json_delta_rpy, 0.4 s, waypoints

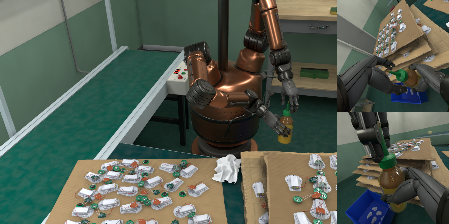R 448 38 119, 43 74 -52, 86 -50 -1, 48, tips 12 13 105, 17 71 106, 4 74 105, -10 78 102. L 440 31 222, 0 0 -100, -99 12 0, 57, tips 13 -4 105, 20 -74 105, 5 -74 105, -8 -34 56. Camera 1469 -963 1043, -79 34 -51, 43 90 -7

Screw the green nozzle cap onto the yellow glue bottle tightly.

{"right": {"position": {"x": 0.7, "y": 0.0, "z": 0.0}, "rotation": {"roll": -0.1, "pitch": -0.1, "yaw": -0.3}, "grip": 0.41, "thumb": {"thumb_x": 3.7, "thumb_y": 30.1, "thumb_z": -7.1}, "index": {"index_x": -0.4, "index_y": -16.6, "index_z": -1.0}, "middle": {"middle_x": 0.0, "middle_y": -8.3, "middle_z": -0.6}, "ring": {"ring_x": 0.0, "ring_y": -0.2, "ring_z": 0.0}}, "left": {"position": {"x": 1.9, "y": -5.3, "z": -18.0}, "rotation": {"roll": -0.2, "pitch": -0.1, "yaw": 0.0}, "grip": 0.52, "thumb": {"thumb_x": 0.1, "thumb_y": -10.0, "thumb_z": -0.5}, "index": {"index_x": 0.0, "index_y": 7.2, "index_z": 0.0}, "middle": {"middle_x": 0.0, "middle_y": 8.4, "middle_z": -0.5}, "ring": {"ring_x": -0.2, "ring_y": 0.0, "ring_z": -0.1}}}
